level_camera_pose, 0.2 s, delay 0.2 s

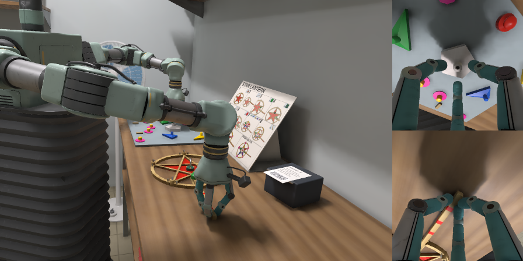R 61 402 664, 0 100 0, -96 0 -28, 7, tips 0 -17 146, 6 6 143, -6 6 143. L -84 353 1387, 0 100 0, 100 0 -10, 40, tips 0 28 147, 25 -14 147, -24 -14 146. Base. Camera 418, 2 28 96, 100 -6 0
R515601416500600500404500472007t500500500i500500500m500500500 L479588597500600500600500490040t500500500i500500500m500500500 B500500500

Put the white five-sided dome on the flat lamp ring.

R515600416500600500404500472000t501513494i494488493m504495497 L479590597500600500600500490030t500493500i495503500m503502501
